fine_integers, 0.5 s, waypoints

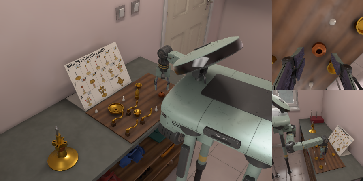R 524 -407 906, 0 1 -100, -87 -49 -1, 58. Base. Camera -133 840 1903, 45 -67 -59, -82 -57 2
52399,-40697,90570,-27029,15837,4,5843,0,0,0

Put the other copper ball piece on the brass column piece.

52052,-40718,85506,-27075,15905,-16,5843,8,-4,-1
